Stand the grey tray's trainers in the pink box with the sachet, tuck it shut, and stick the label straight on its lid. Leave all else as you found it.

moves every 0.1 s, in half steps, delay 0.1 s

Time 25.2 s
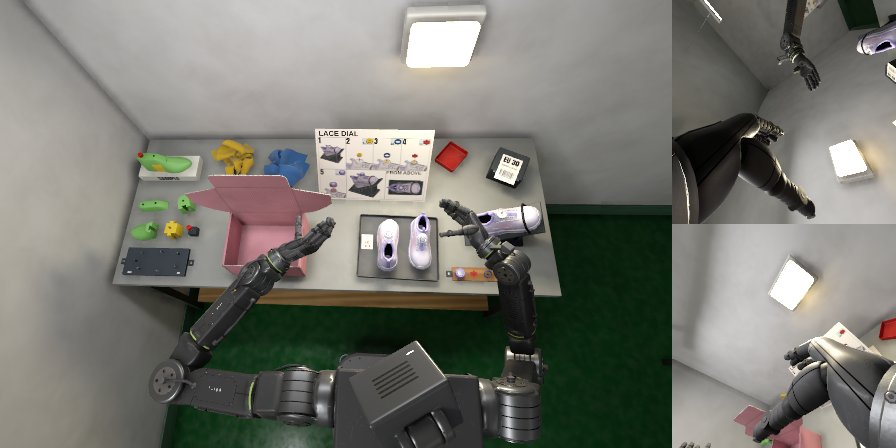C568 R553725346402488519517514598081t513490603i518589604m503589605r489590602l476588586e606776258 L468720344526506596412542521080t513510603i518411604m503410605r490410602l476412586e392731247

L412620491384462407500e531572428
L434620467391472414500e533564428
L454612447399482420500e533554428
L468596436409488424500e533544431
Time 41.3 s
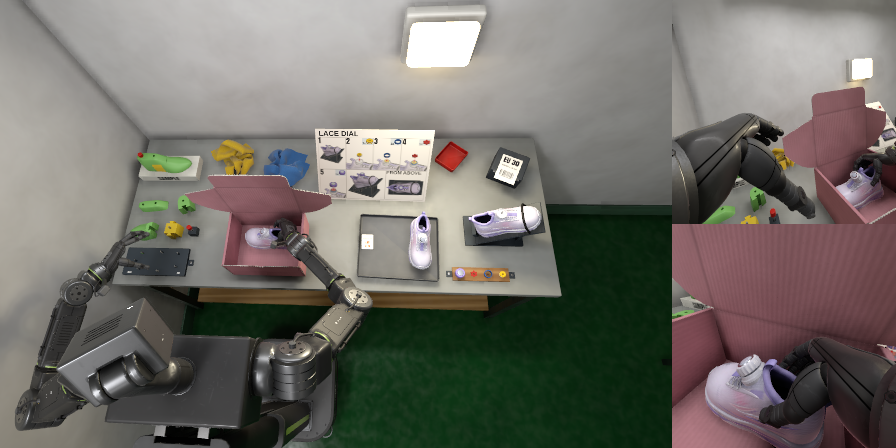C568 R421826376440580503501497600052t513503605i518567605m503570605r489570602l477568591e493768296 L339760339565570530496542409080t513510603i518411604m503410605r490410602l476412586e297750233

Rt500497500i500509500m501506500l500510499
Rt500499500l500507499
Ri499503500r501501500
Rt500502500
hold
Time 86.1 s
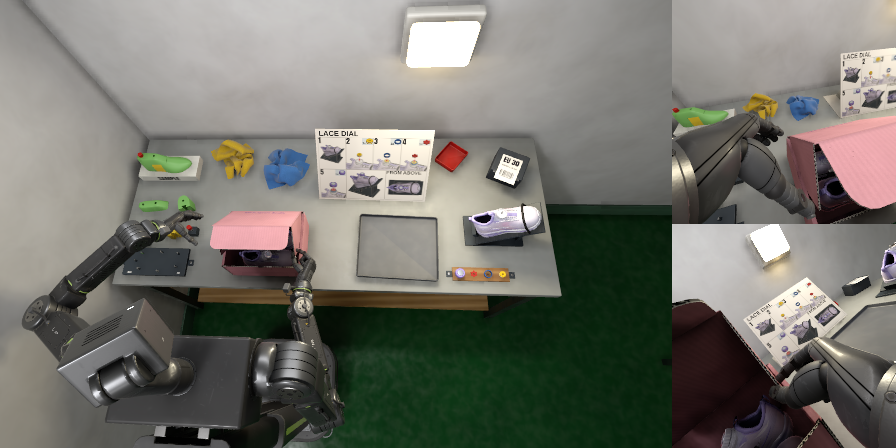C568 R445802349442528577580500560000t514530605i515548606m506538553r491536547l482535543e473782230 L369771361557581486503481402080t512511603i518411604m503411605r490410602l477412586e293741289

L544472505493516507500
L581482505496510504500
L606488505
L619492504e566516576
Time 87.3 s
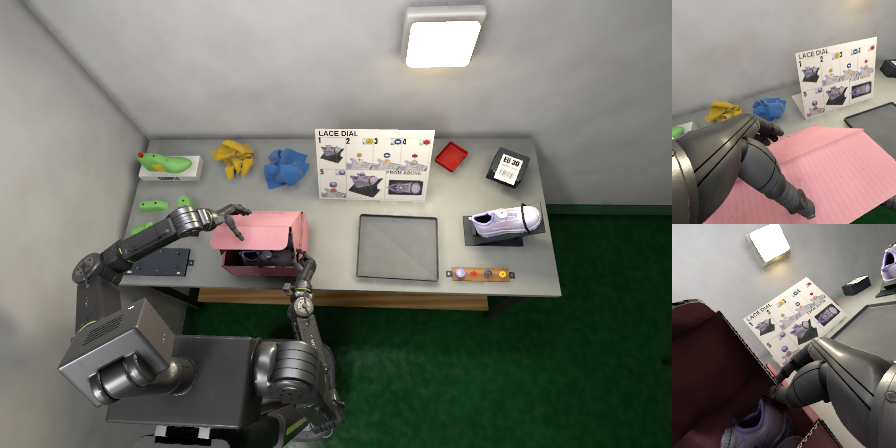C568 R445802349442528577580500560000t514530605i515547606m506538553r491536547l482535543e473782230 L411768362552582476495476403080t512511603i518411604m503411605r490410602l477412586e319742317

hold
hold
hold
hold
hold
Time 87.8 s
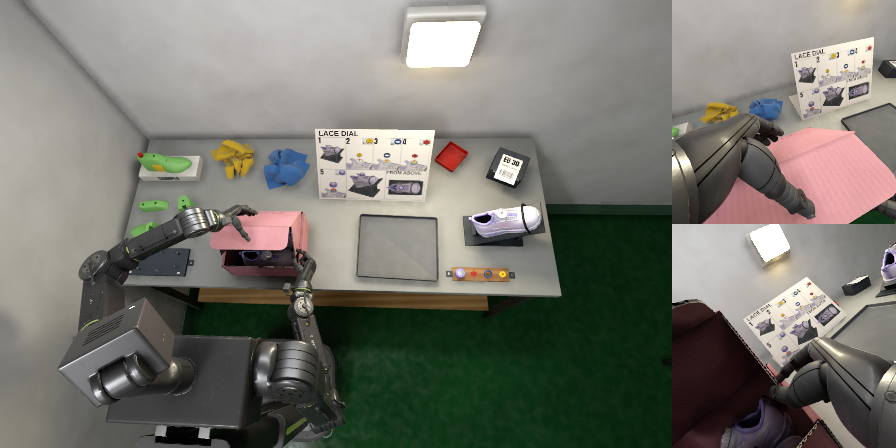C568 R445802349442528577580500560000t514530605i515548606m506538553r491536547l482535543e473783230 L414769362552582477495476403080t512511603i518411604m503411605r490410602l477412586e322743319

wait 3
Rt501506498i500493498 L499514507500498500500
Rt500499500i500499500 L500528511
Ri500501500 L500536508500498500500
Rt500499500i500502500 L499534501
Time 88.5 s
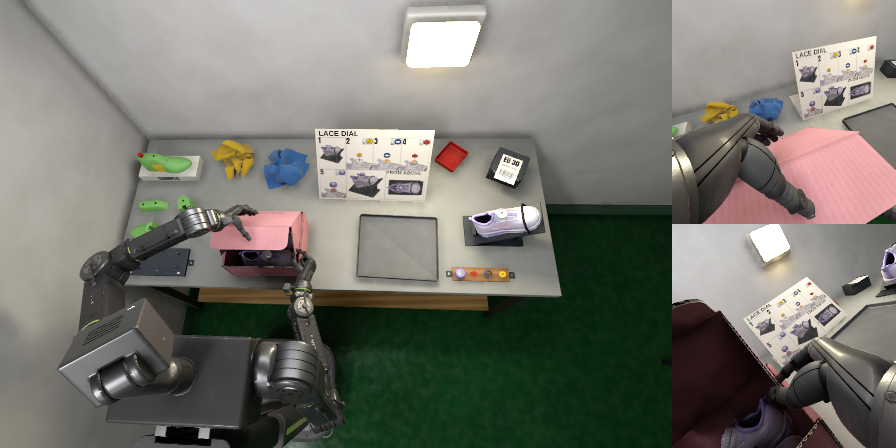C568 R445802349442528577580500560002t514528605i515548606m506538553r491536547l482535543e473783230 L414771363552582477495476403080t512511603i518411604m503411605r490410602l477412586e322744319

Rt500499500i500503500 L499530499503498500500
R500498497t500501500i500499500 L499530496
R510494490t500496500i500506500m500500501r500500501l500500501 L500532497
R520486480t499490500i499512499m500499505r500498503l500498502 L499532499503500500500
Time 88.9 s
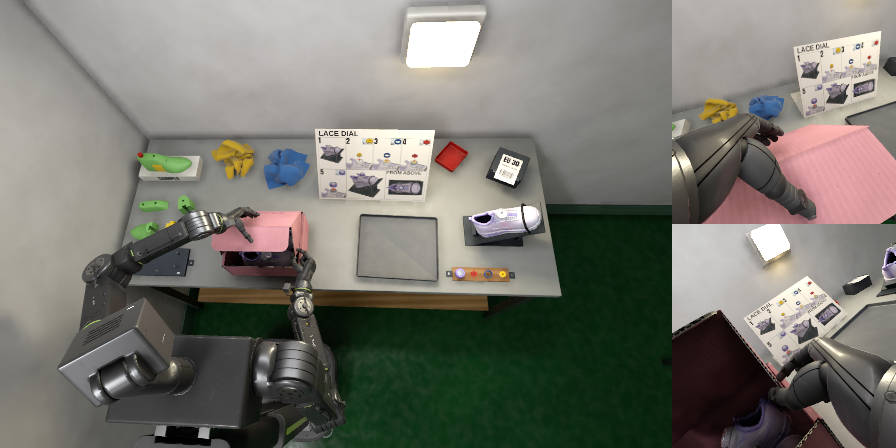C568 R445802349442528576579500561004t514527605i515550606m506538553r491536547l482535543e473782230 L414776363552582478496476403080t513512603i518411604m503411605r490410602l477412586e323746317

R534478466i498514498r500499502l501497503 L500530500506500500500t499498501
R546474455500498500500t499501500i498501500m500500505r500499505l500499503 L500530503
R557470455494494497500t500499499i499500500m500500505l500500502 L501530504506500500500t498495502
R565468464486488491500t500494499i500503500l500500501 L501530504508500500500t497493502
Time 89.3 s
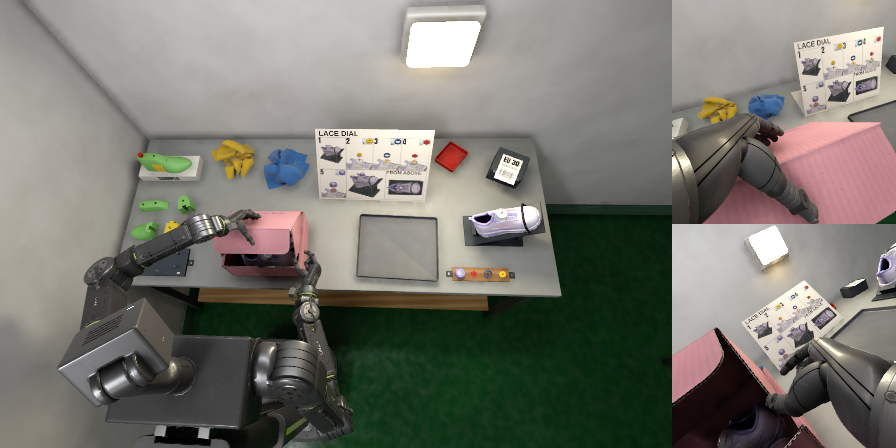C568 R451799343441528576579500561016t513521605i513560605m506537558r491535551l482533546e478780226 L414782363552583479496478403080t514515602i518411604m503411605r490410602l477412586e323748316

R570472477475478486500t500486500i500512500m500499503r500500502l500500501e693420538 L501536499517500500500
R571476489468470481500t500483500i500516500m500500502r500500502l501500501e711392570 L500540489527500499500t497492502
R564480496466470480500l501500501e686384581 L499544479533498499500t497491503
R551484501472476483500i500506500l501500501e636392574 L499544473537500498500t496490503
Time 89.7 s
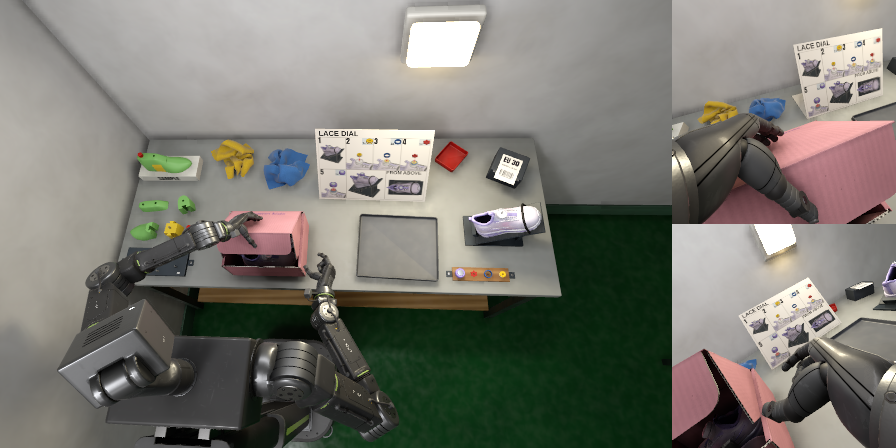C568 R462795339435543563571504570035t513507605i513572606m506536562r491534554l482533548e506768229 L414787363552584487496487401080t514515602i518411604m503411605r490410602l477412586e322752313

R530490499482484487500r500499501l500500501 L499544473537500498500t497490503
Rl500500501 L497542475537500498500t497490503
Rl500500501 L497530480
R500498497 L497516489516500499500t497491502
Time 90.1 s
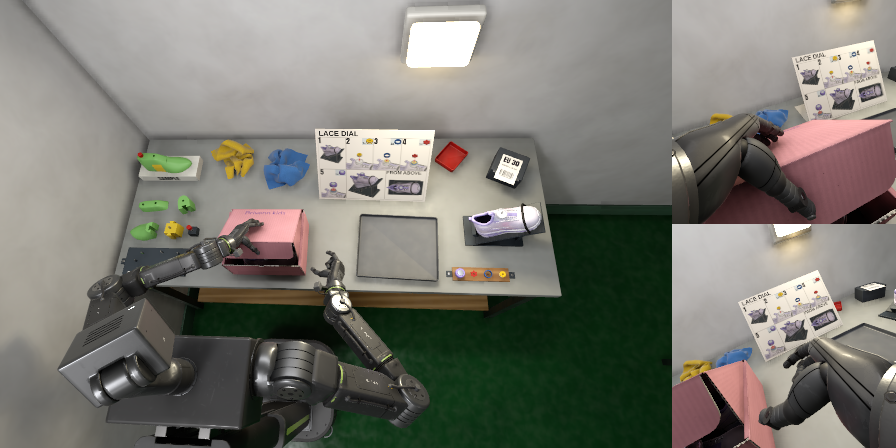C568 R467794339433553552565506576041t513503604i513576606m506537562r492534556l482533549e523754238 L414794359553585504496507400080t513511603i518411604m503411605r490410602l477412586e320758306

Rl500500501
hold
Lt497494501
Lr499501501
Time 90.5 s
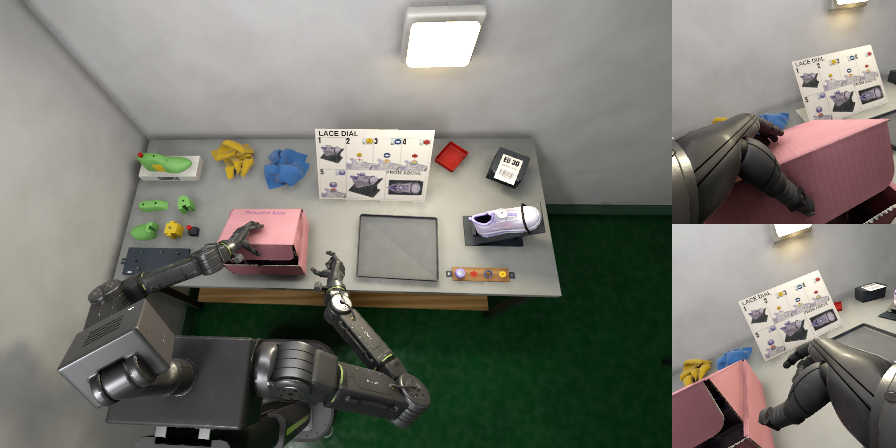C568 R467794339433553552565506576041t513503604i513576606m506537562r491534556l482533550e524754239 L414795359553584507496511401080t513509604i518411604m503411605r490409602l477412586e320761303

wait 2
R497500500
Lr500502501
hold
Lt498494501
hold
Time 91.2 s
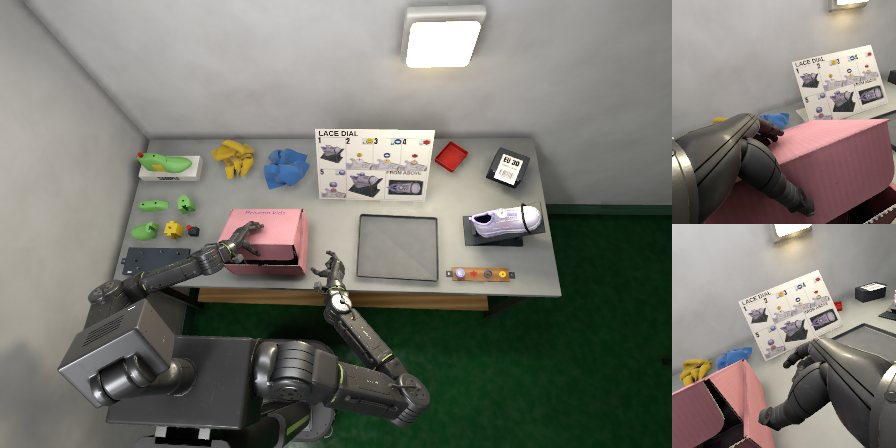C568 R467794339433553552565506576041t513503604i513576606m506537562r491534556l482533550e524754239 L414795359553584508496512401080t513509603i518411604m503411605r490409602l477412586e320761303

Lt498495501r500502500
Lt498496500
Lt498497500
hold
Lt497497500
hold
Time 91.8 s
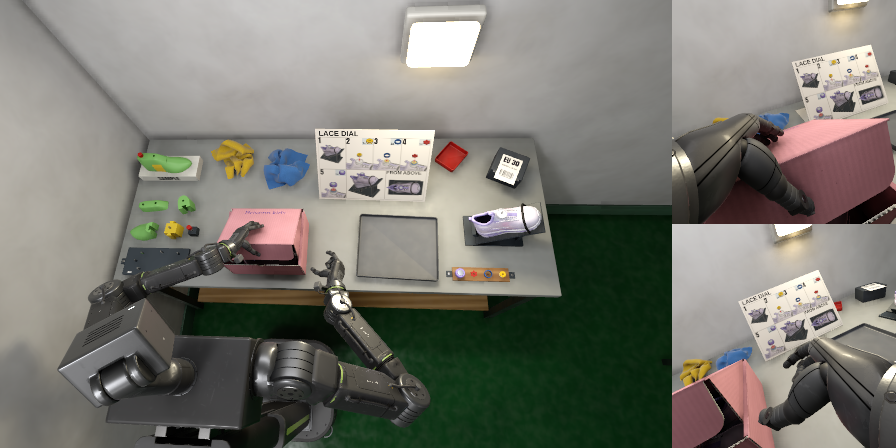C568 R467794339433553552565506576041t513503604i513576606m506537562r491534556l482533550e524754239 L414795359553584508496512401080t513509603i518411604m503411605r490409602l477412586e320761303

Lr499503501
hold
hold
hold
hold
hold
hold
hold
Lr500504501
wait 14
R491500523493494496500 L499514499511498500500e502510490
R487500549485486490500 L499528499521498499500e505524476
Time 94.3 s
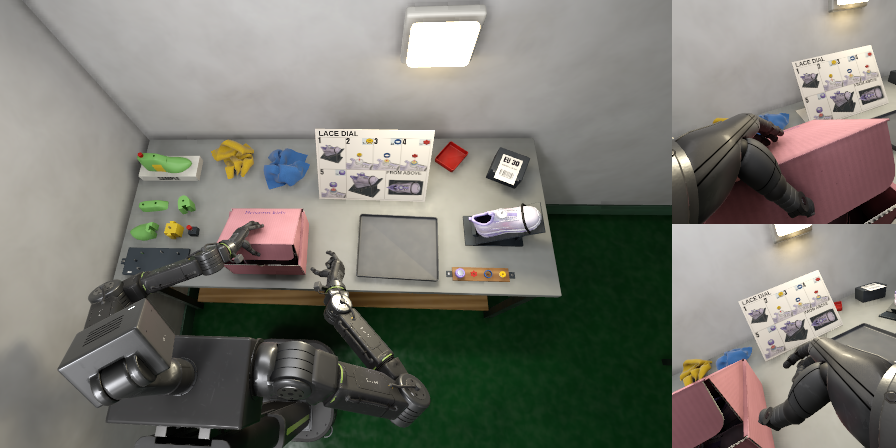C568 R467794339433553552565507576041t513503604i513576606m506537562r491534556l482533550e524754239 L414795359553584508496512401080t513510603i518411604m503411605r489410602l477412586e320761303

R483502589472476483500e527484633 L500538494527498499500e506534463
R482504616461468477500e514482663 L499540493528500497500
R480502634456462473500 L499536487527500499500
R477498640454458473500 L499534484524500499500t498496501
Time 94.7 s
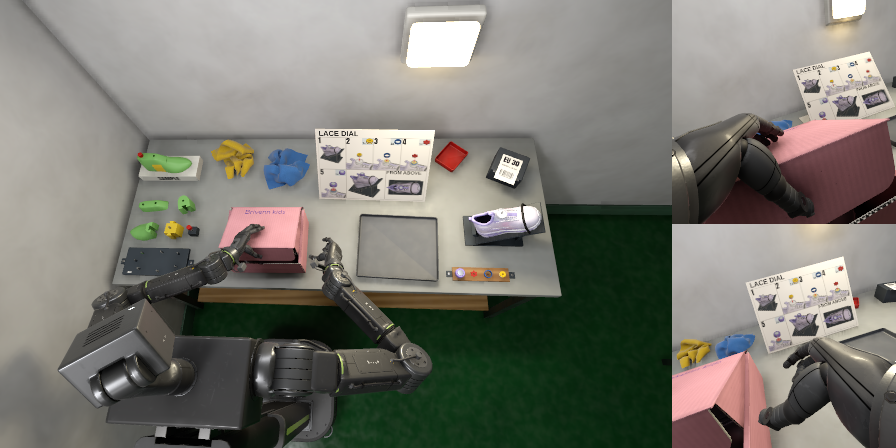C568 R464796353433566534555514582041t513503604i513576606m506537562r491534556l482533550e527753257 L414801358554582521497526404080t512510603i518411604m503411605r489410602l477412586e320765298

R473496644452456471500 L497524480
R469496645452456471500 L499512476501500499500
R456498632456458473500 L499506470490500498500
R441502614463464477500e385476657 L498504463483500500500t499497500r500505502
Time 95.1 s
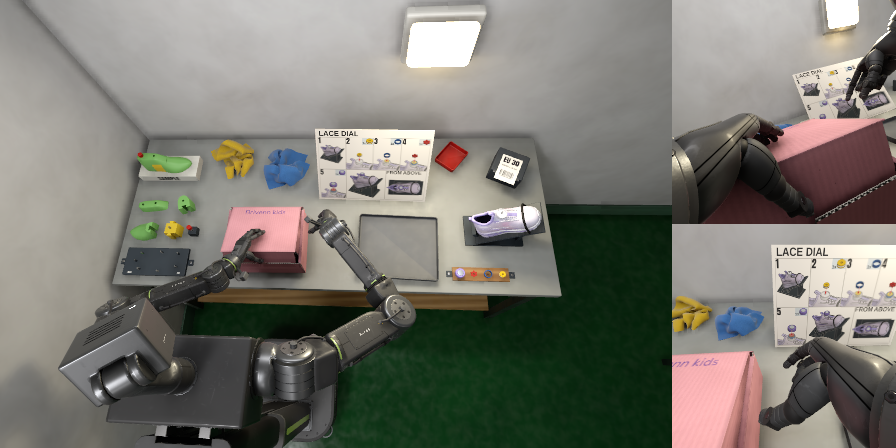C568 R461798376441581498538529588041t513503604i513576606m506537562r491534556l482533550e519752287 L414804356554580526497533406080t512508603i518411604m503411605r490408601l477412586e321769292

R421508583476476484500e390480622 L498510458t501499501
R405514554487486490500e397490589 L498514455t501501500r499507503
R391522531494494494500 L498520460500500500500t502503500r499508502
R381528521 L499526467507500499500t501503500
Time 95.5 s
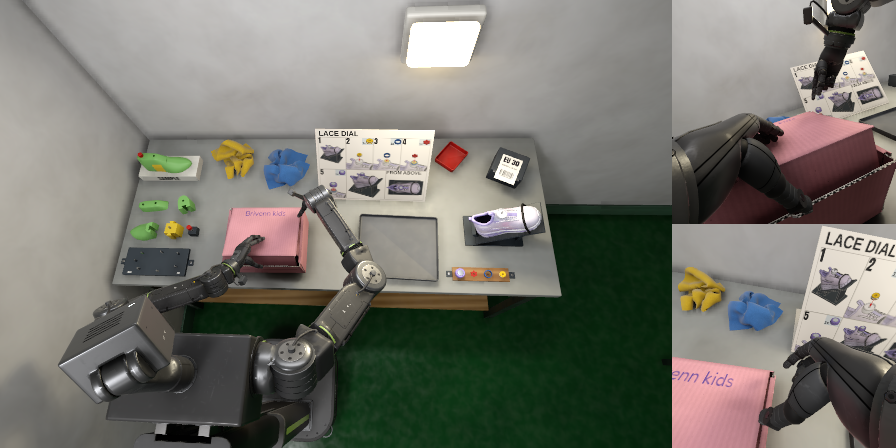C568 R448800390450584479528539587041t513503604i513576606m506537562r491534556l482533550e501749309 L414806350553582521497527404080t512507604i518411604m503410605r490407602l477412586e320769290

R378532516 L500530477516500499500t501503500r499508502
R382534514 L500534486518500499500
R398536507 L500530489518500499500e510520470
R417540500 L500524492516500499500
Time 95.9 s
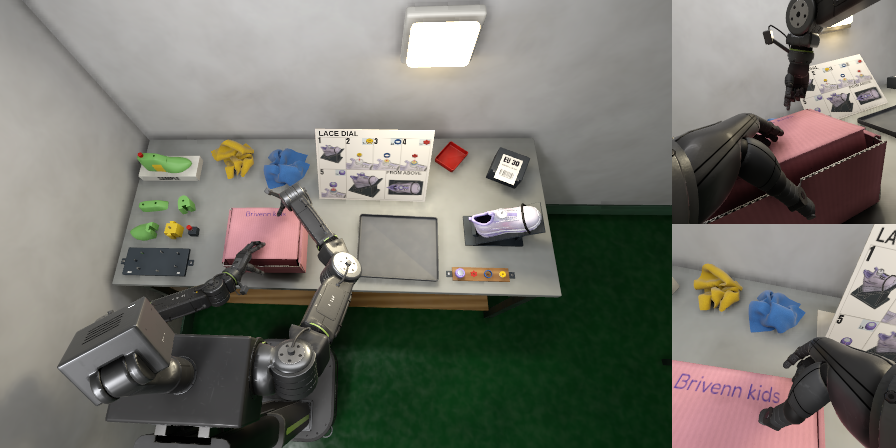C568 R429805393450584477528540587041t513503604i513576606m506537562r491534556l482533550e485751316 L414811347554580528497535406080t513511603i518411604m503411605r490411603l477412586e320772284

R438538494 L501516493
R456530492 L501508496506500500500
R473520487 L503502503r499504501
R487510481 L503500511r499503500
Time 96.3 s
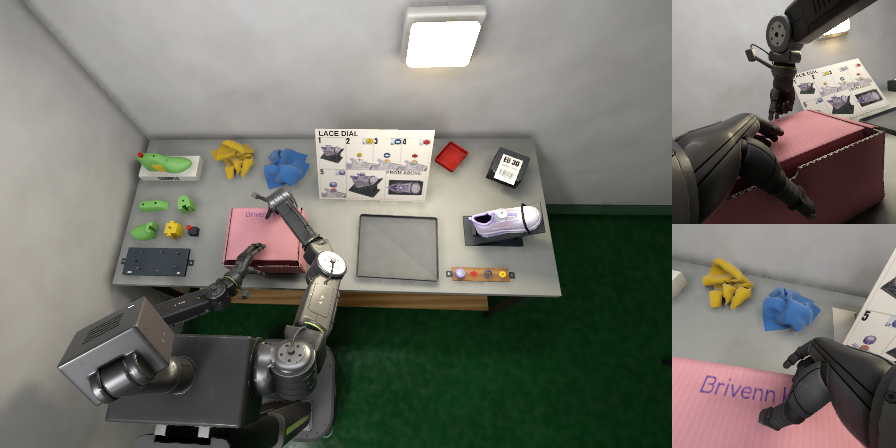C568 R419811393451584478529540587041t513503604i513576606m506537562r491534556l482533550e475753318 L414813346554578533497541409080t513511603i518411604m503411605r489412603l477412586e321775281

R495502477 L501498518r499502500
R500500475 L503498523
R500500475 L501498521r499499500
R500500477 L501498518r500498500
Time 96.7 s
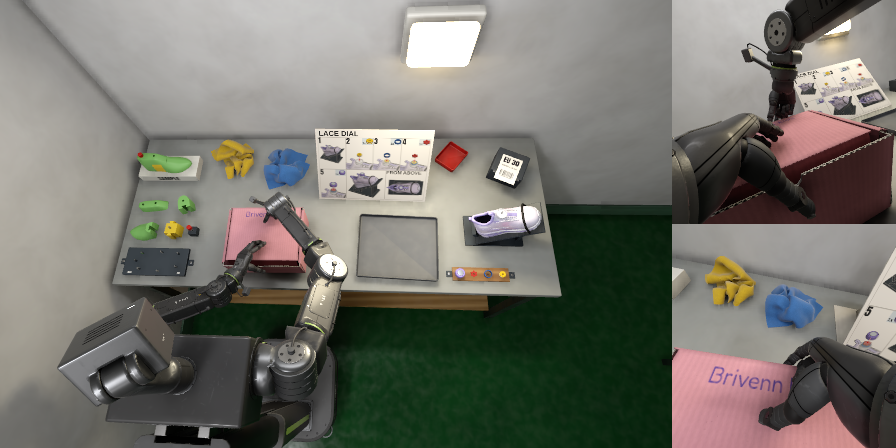C568 R418812389451584479529539587042t513503604i513578605m506537562r491534556l482533550e476755317 L414813349554578533497541409080t513511603i518411604m503411605r489414603l477412586e322774282

R500500480i499496500 L501496516
R499500482 L500496511r500498500
R500500486i499492500 Lt499496501r500498499
Ri499491501 Lt499495502
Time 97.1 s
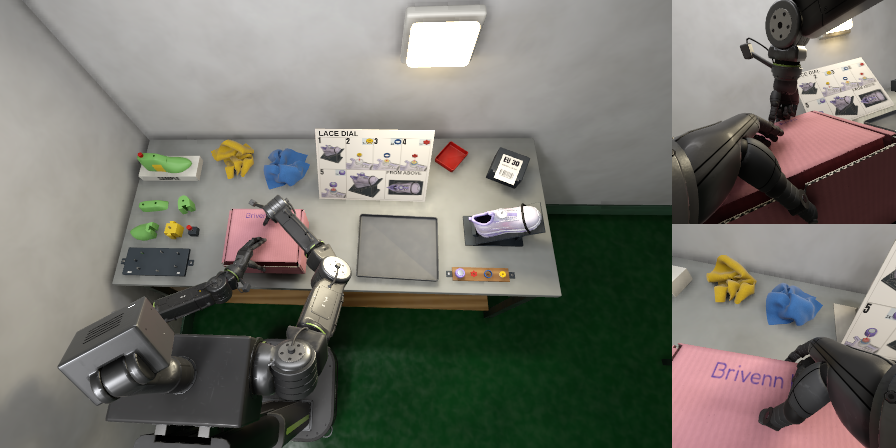C568 R417812387451584479529539588044t513503604i513581605m506537562r491534556l482533550e478756315 L414813352554578533497541409080t513515602i518411604m503411605r489411603l477412586e323774284

R500496500i499490501 L501496496t499493502
R503490509i499490501e494486511 L500490489
R508474514i499490501 L500474480t499492503
R518454513i499491500 L499454476t499492502
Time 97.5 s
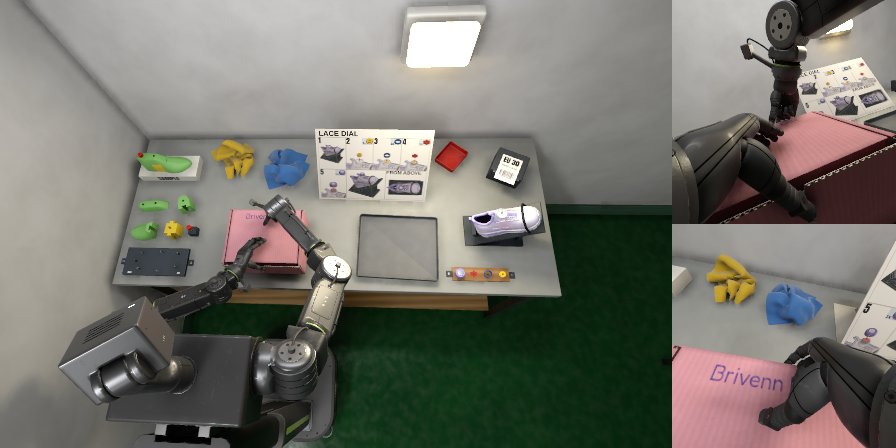C568 R418811388451584478529539587042t513503604i512577605m506537562r491534556l482533550e478756315 L414812351554578533497541409080t513513602i518411604m503411605r489410602l477412586e322774284

R527432499504498501500t499500500i499493500 L495436480t499494502e477482511
R530416476507494504500t500499500i500498500 L489422491503498500500t500498501e473476518
R522404445514488509500t500493500i501511501 L469418517508494500500t501503499e466470519
R512398415520482512500t500488499i501516500 L447418543514490500500t501504499e462464518
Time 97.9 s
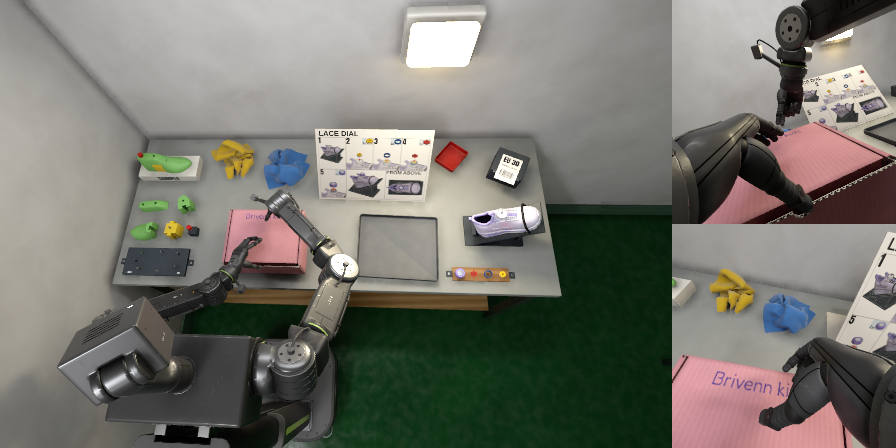C568 R422800387450584480527537589039t513502604i512570605m506537562r491534556l482533550e484753316 L412802349554577534498541409080t512507604i518411604m503411605r489410602l477412586e319772285

R504396393525478514500t500488499i501516498 L429422564520488500500e456462515
R501396381528476514500 L417422575521486499500e456460512
R499396376528472514500i500504499 L413426580524484499500e460462508
R497396374530470516500 L411426584524482499500e466464508
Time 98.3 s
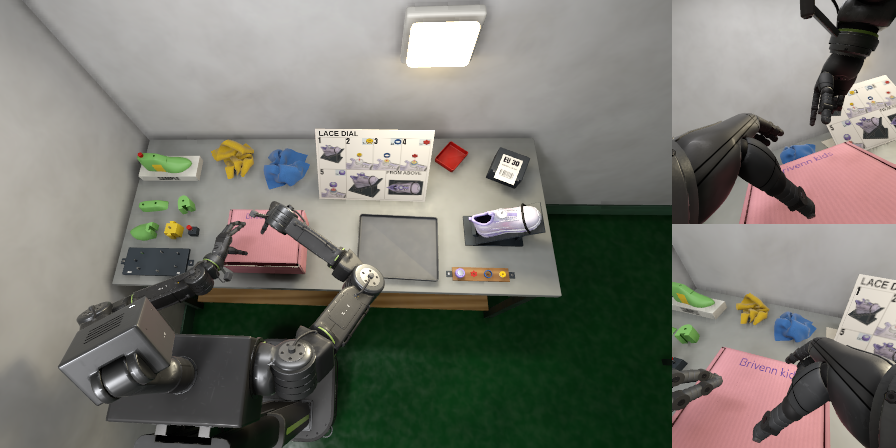C568 R422783371446583487514524596059t513489603i513586605m506537562r491534556l482533550e500752308 L401789360551573545504551414080t513510603i518411604m503411605r489410602l477412586e312765287

R497400374530468516500 L410430585525480497500e473468507
R496404375530468516500 L411432587525480497500
R497416391525472514500 L421442577523482497500
R497432411520476512500 L436456560517484497500
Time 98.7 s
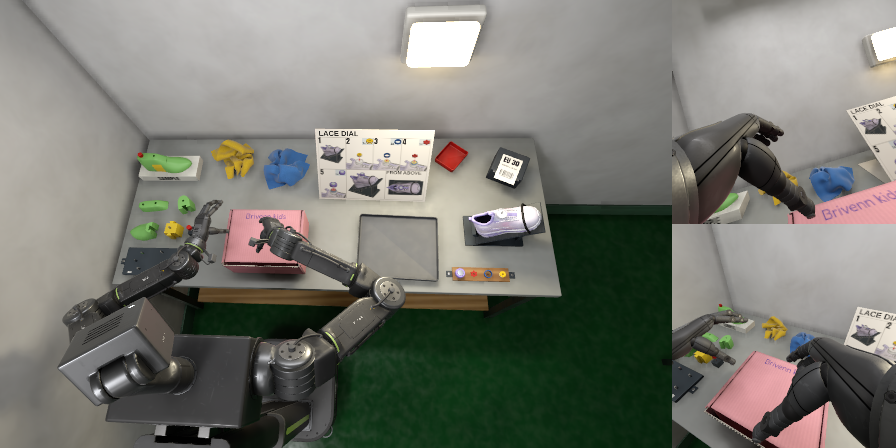C568 R422767351441580492496507600061t513489603i513589604m506537562r491534556l482533550e513749298 L386777375546565560513562423080t513510603i518411604m503411605r489410602l477412586e306759288

R499458442513484507500 L460472536
R499478467 L479486518506494500500
R499492487 L494494506
hold
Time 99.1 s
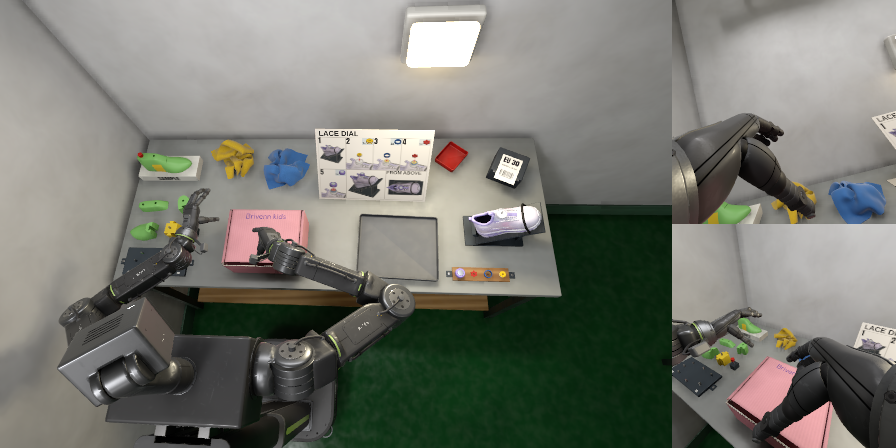C568 R422760342439579493488500599061t513489603i513589604m506537562r491534556l482533550e519747293 L379772382543561566518566427080t513510603i518411604m503411605r489410602l477412586e305758289

R500498497
L500498497
hold
hold
R501498496
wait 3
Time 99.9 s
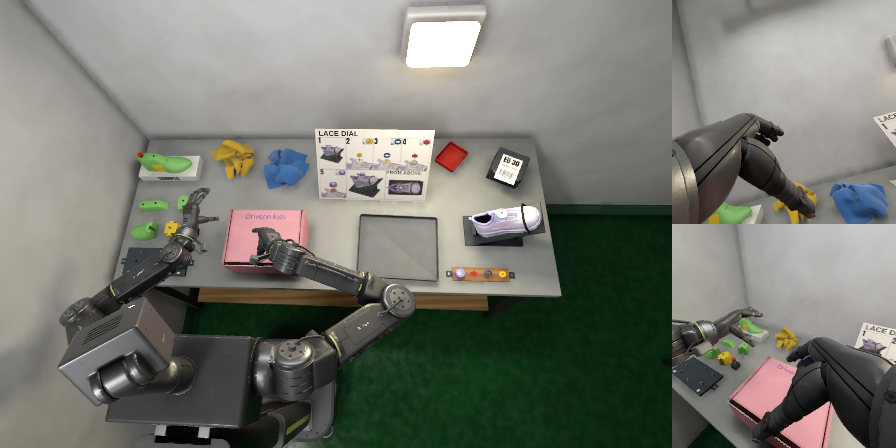C568 R422759341439579492487500599061t513489603i513589604m506537562r491534556l482533550e519746293 L379772382543561566518566427080t513510603i518411604m503411605r489410602l477412586e305758289

hold
Li499500500m500510501r500505501
Li497500500m500536490r500529498l501515505
Li496500500m501550470r502552478l504541501
Li496500500m502539462r502548460l506553479
Lm502519469r503526457l504538462
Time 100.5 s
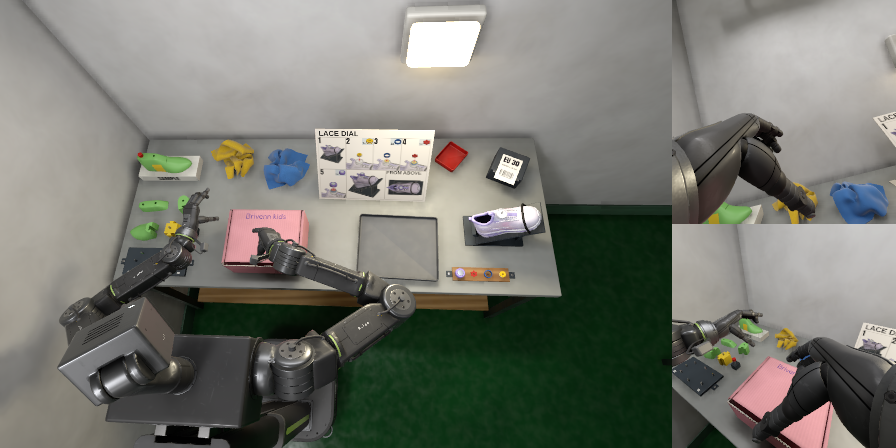C568 R422759341439579492487500599061t513489603i513589604m506537562r491534556l482533550e519746293 L379772382543561566518566427070t513510603i515411604m504445596r488440599l478429591e305758289

Lr502506473l503517466
Lm500502494r500501489l500502482
Lm500500496l500500494
Lr500500499l500499497
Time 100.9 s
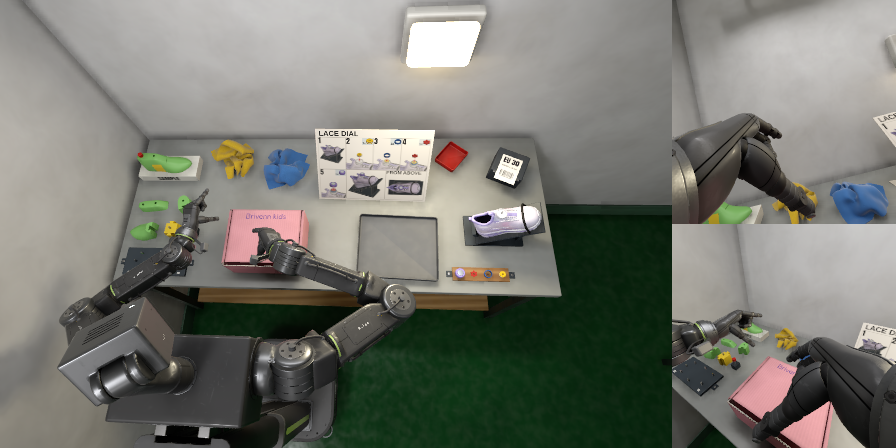C568 R422759341439579492487500599061t513489603i513589604m506537562r491534556l482533550e519746293 L379772382543561566518566427060t513510603i513412604m505464565r492466557l482468554e305758289

Ri501500500m499500508r500500503l501499501 Ll500499498
Ri503500500m498510527r500499517l502496509
Ri504501500m498534540r498519540l500506530 Ll501500499
Ri504501500m499546533r496543544l496532540
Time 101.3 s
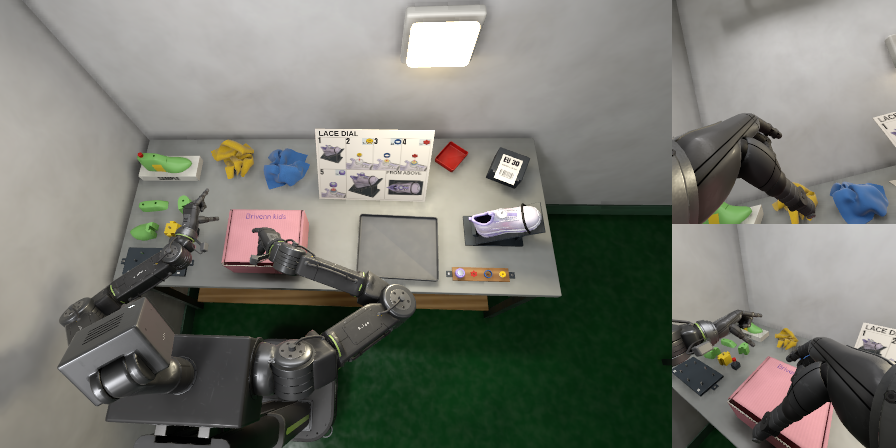C568 R422759341439579492487500599061t513489603i514588604m505537572r492532560l483532552e519746293 L379772382543561566518566427060t513510603i513412604m505463562r492466556l482467551e305758289

Rm500540516r498554529l491554527
Rm500525503r500541508l494545510
Rm500512500r501519499l498526496
Rr501508498l501509496
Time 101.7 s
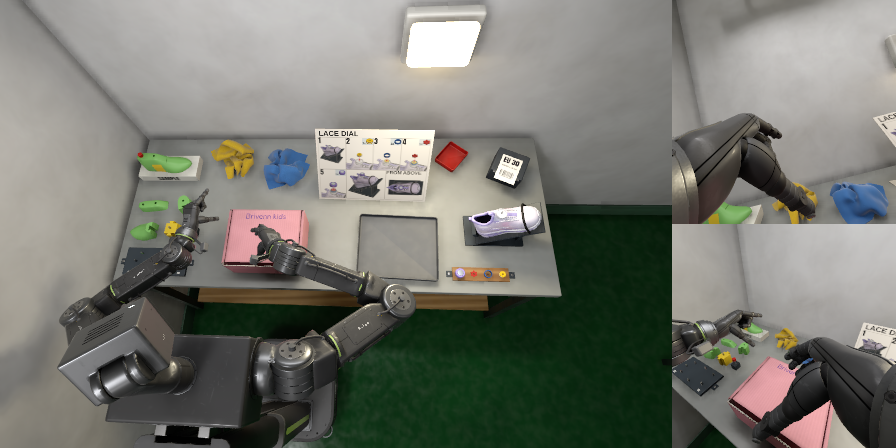C568 R422759341439579492487500599081t513489603i518590604m504583605r489582604l476576591e519746293 L379772382543561566518566427060t513510603i513412604m505463562r492466556l482467550e305758289

Rl501507497 B500499499
B501492494
Rr500501500 B503482487
B505472480
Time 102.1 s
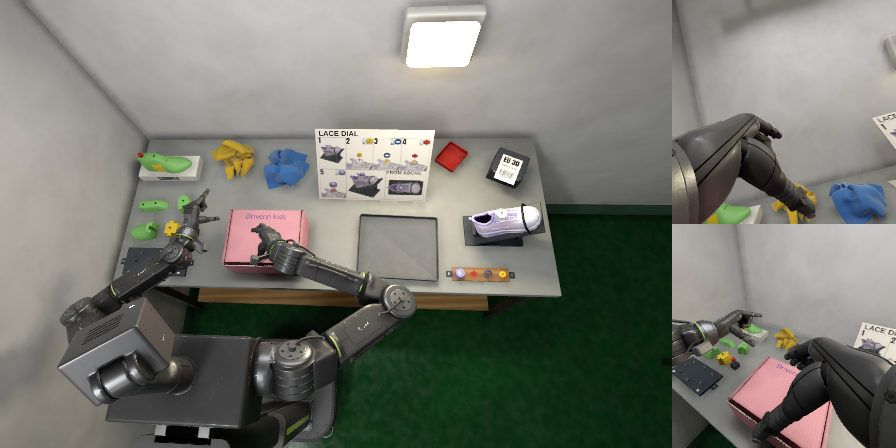C568 R423759341439579493488500599081t513489603i518590604m503589605r490590602l477587586e521746292 L380772382544561566517566427060t513510603i513412604m505463562r492466556l482467550e307758290

B506463474
B506455468
B507448463
B508443459
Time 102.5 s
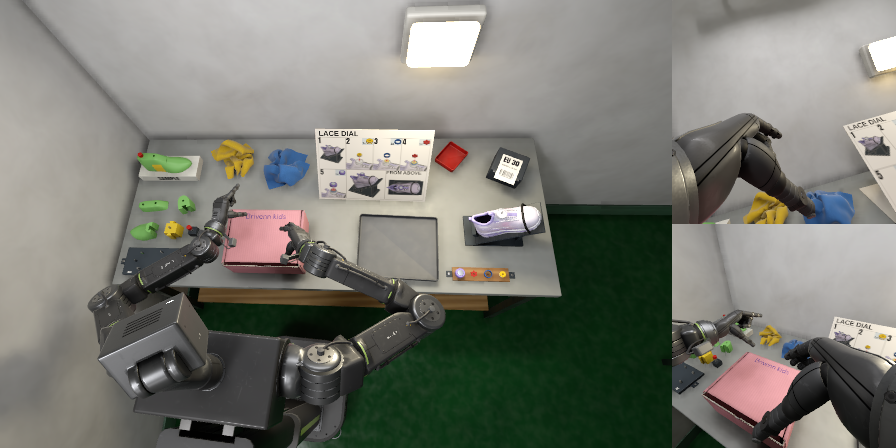C568 R447760342438579497496500600081t513489603i518590604m503589605r490590602l477586587e541746285 L408772386548561562512566426060t513510603i513412604m505463562r492466556l482467550e327758299

B508440456
B508437455
B508437455
B508438456
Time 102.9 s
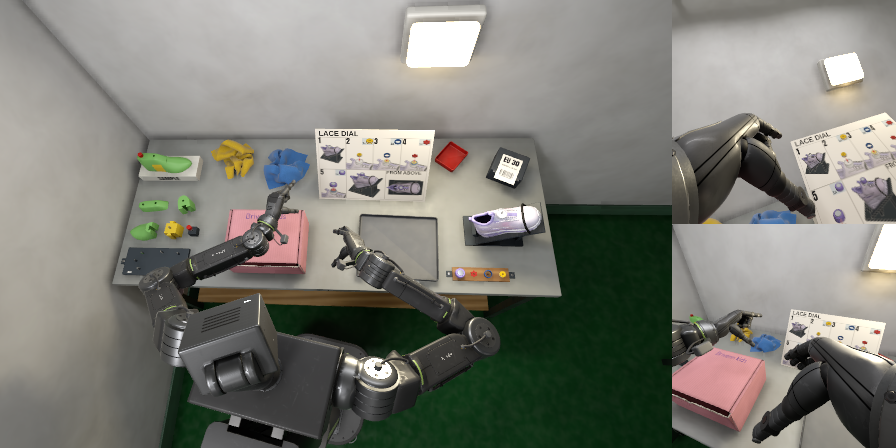C568 R486759338439579506509500600081t513489603i518590604m503589605r490590602l477586587e571746269 L453772387556561556502566425060t513510603i513412604m505463562r492466556l482467550e361758311

B508441458
B507445461
B506452465
B506459470
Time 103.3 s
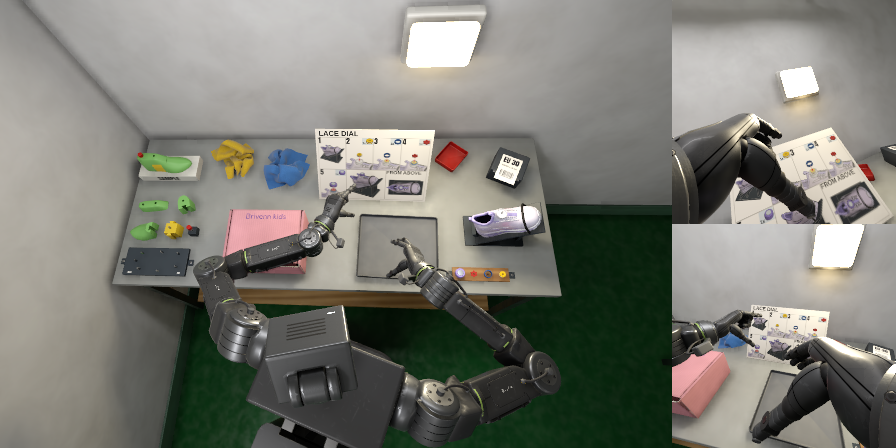C568 R526759329439578514522500598081t513489603i518590604m503589605r490590602l477586587e600746250 L499772381563561548492566426060t513510603i513412604m505463562r492466556l482467550e397758319

B505468477
B504477484
B502487490
B501494495
